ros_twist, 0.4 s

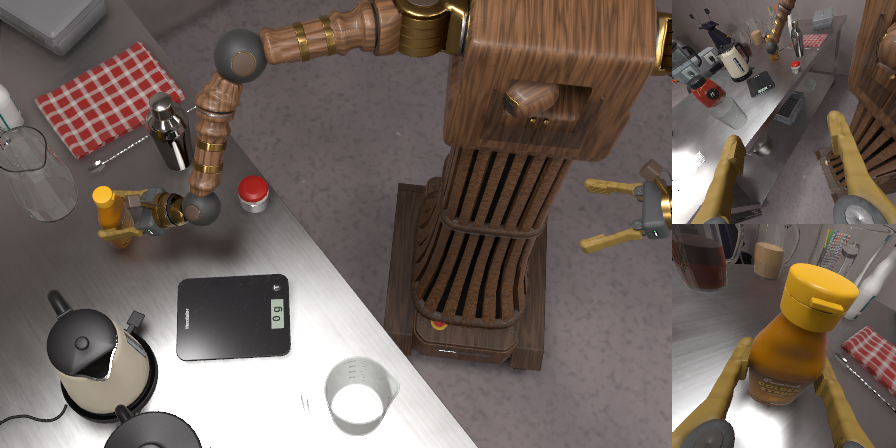R 350 -795 84, -1 -91 -41, -100 1 0, 71. L 370 74 342, -4 -86 -51, -100 8 -5, 100. Camera 1053 -263 1642, -43 -5 -90, -12 99 0

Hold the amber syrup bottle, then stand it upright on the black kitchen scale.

right_twist: {linear: {x: 0.000, y: 0.004, z: 0.032}, angular: {x: 0.00, y: 0.02, z: 0.11}}
right_gripper: {position: 0.058}
left_twist: {linear: {x: 0.000, y: 0.000, z: 0.000}, angular: {x: 0.00, y: 0.00, z: 0.00}}
left_gripper: {position: 0.100}
